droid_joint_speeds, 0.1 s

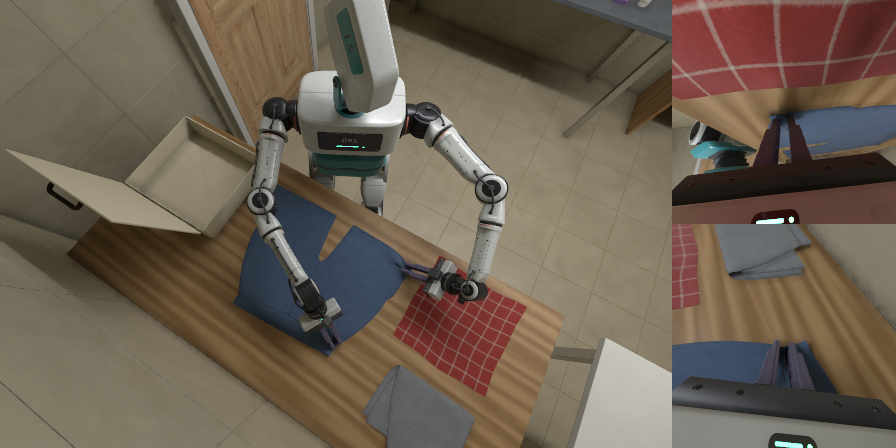R joints 84 7 -95 42 87 -41 4, 752 -16 19, 55 35 -76, 54 -84 1, 16. L joints 95 39 -123 55 -26 88 62, 486 230 19, -36 -62 -70, 87 -50 -1, 15. Torso joints 269. Base. Camera 714 0 1119, -33 -3 -94, -6 100 -1

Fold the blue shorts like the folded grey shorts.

[0.01, 0.01, -0.03, 0.09, -0.06, 0.01, 0.13, 0.94, -0.02, -0.06, 0.01, -0.08, 0.01, 0.03, 0.00, 0.94, 0.000, 0.000, 0.000, 0.00]
